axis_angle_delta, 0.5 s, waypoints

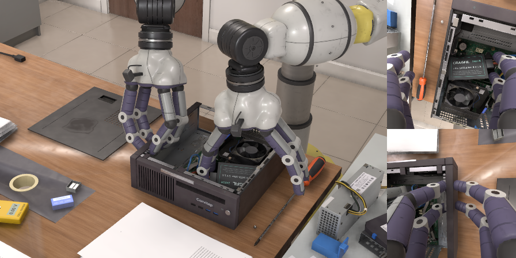R 1000 116 80, 30 22 -93, 11 -98 -19, 9, tips 29 -19 234, 29 16 232, -29 19 232, -29 -7 232. L 934 370 64, -2 16 -99, 31 -94 -16, 202, tips 29 115 235, 29 -115 234, -29 -116 235, -29 117 234. Camera 1924 924 930, -67 -50 -55, -61 79 2

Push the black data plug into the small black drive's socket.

right position: 0.2 0.1 -0.1; rotation: 0.94 -0.25 -0.23 1.1; gripper: 0.0; thumb: 0.1 3.2 -1.6; index: 0.1 -3.7 -1.9; middle: 0.0 -3.7 -1.8; ring: 0.1 3.3 -1.8
left position: 0.4 0.4 -0.1; rotation: 0.01 -0.17 -0.99 3.6; gripper: 20.1; thumb: 0.0 0.1 0.0; index: 0.0 0.0 0.0; middle: 0.0 0.0 0.0; ring: 0.0 -0.4 0.1
